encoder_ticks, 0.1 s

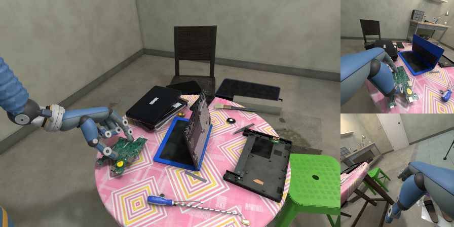R joints 114 35 -5 133 -33 74 46, 556 -321 596, 50 66 -57, 78 -62 -4, 154, tips 26 -17 196, 37 167 199, 7 168 200, -22 168 194. L joints 148 -9 8 142 16 46 55, 602 181 755, 44 -44 -78, -71 -70 0, 40, tips 26 -32 198, 27 -124 200, 11 -72 102, -19 -69 90. Torso joints 19. Camera 659 -382 1298, 19 76 -62, 95 -30 -7
3345,2451,1996,3562,1668,2895,2568,154,26,-17,196,37,167,199,7,168,200,-22,168,194,3729,1942,2143,3658,2228,2567,2677,40,26,-32,198,27,-124,200,11,-72,102,-19,-69,90,19

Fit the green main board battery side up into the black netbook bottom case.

3345,2451,1996,3562,1668,2895,2567,154,26,-17,196,37,167,199,7,168,200,-22,168,194,3755,1945,2145,3659,2230,2543,2672,25,27,-46,195,28,-110,198,11,-72,102,-19,-69,90,19
